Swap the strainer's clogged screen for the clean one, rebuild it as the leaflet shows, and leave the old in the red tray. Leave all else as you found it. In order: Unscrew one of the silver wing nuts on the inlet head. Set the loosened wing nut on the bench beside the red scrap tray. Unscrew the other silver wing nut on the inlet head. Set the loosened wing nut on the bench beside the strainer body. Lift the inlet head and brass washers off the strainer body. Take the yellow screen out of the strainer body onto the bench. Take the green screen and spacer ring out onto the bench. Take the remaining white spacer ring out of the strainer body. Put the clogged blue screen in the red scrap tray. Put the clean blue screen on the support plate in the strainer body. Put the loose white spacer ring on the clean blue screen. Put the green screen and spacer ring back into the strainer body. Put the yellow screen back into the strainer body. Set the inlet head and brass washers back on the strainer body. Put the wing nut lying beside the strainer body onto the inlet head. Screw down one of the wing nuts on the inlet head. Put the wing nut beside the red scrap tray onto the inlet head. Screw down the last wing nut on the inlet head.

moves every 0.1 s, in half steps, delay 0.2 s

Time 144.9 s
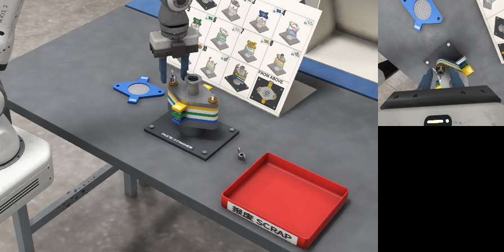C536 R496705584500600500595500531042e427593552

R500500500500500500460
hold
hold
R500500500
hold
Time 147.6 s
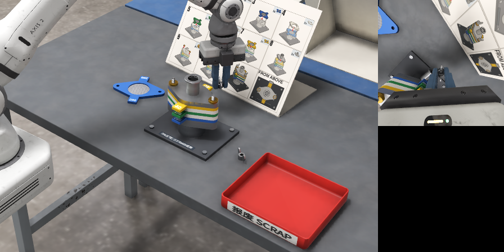C536 R528722600500600500596501526016e456616566

R502548500
R500526498
R500510500
hold
hold
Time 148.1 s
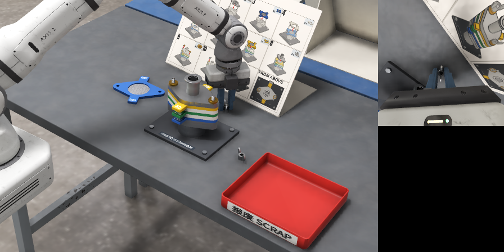C536 R531739602500600500597500523016e463626569

R500504500500500500515
R500504500500500500514
hold
hold
R496502500
hold
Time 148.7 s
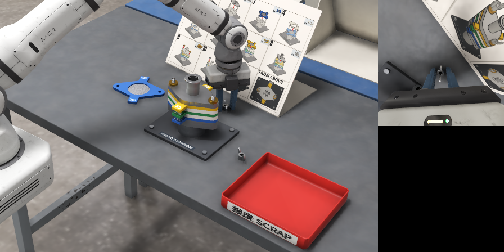C536 R532739602501600500597499523029e463626569

R496490500
R498468500
R500438500500498500540
R500420500500492500540
R496408498500482500540
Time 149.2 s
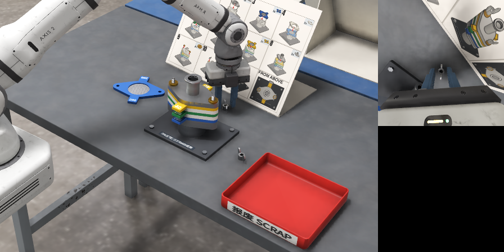C536 R531735602501600500597499523030e462625569

R494398494500472502540
R489392487500468502540
R481394477500466500540
R468404464500466500536
R455416448500466500500
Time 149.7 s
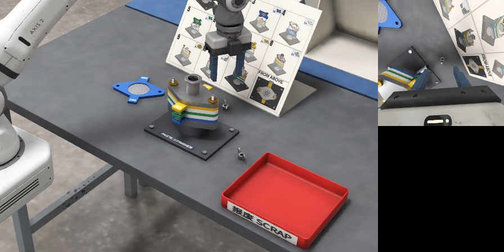C536 R530710600500600500591500542066e454614565

R445440435500466500500
R436470425500464500500
R432498420498464502500
R434520423498466502500
R449536441500472500500
